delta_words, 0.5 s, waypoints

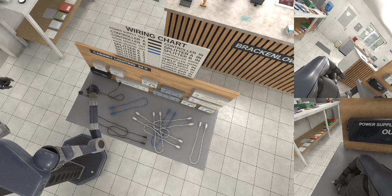R -475 1382 528, -60 77 23, 35 0 94, 0, tips 15 35 123, 17 57 124, 7 44 65, -9 41 58, -21 41 52. L -994 1223 514, 99 14 0, 0 0 -100, 18, tips 15 -24 124, 15 -70 126, 6 -43 75, -10 -40 66, -22 -39 59. Base. Camera 1402, 0 95 31, 100 0 0

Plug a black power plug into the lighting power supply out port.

R right 1 up 43 near 1 cw 17 tipleft 1t504528488i504473486m500501498r499503497l500501499 L right 0 close 1t500500500i500501499m500500501r500501500l500500500 B500500500
